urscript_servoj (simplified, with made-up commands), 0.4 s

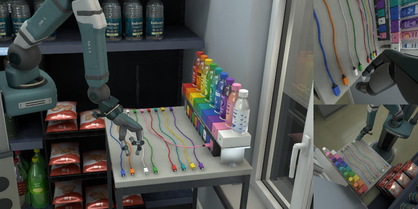R joints 48 37 140 -39 -55, 326 -325 75, -18 -53 -82, 98 -11 -15, 9, tips 15 29 124, 15 64 125, 7 43 74. Torso joints 733. Base. Camera -174 -1384 752, 45 80 -39, 87 -48 1
servoj([0.8386, 0.6455, 2.4472, -0.6776, -0.9642])
rq_move(231)
set_thumb([0.015, 0.029, 0.124])
set_index([0.015, 0.064, 0.125])
set_middle([0.007, 0.043, 0.074])
set_torso([0.733])
set_base([0.000, 0.000, 0.0000])

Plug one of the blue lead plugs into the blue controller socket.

servoj([0.9258, 0.7534, 2.5021, -0.8977, -0.8297])
set_index([0.016, 0.064, 0.125])
set_base([0.000, 0.000, -0.0006])
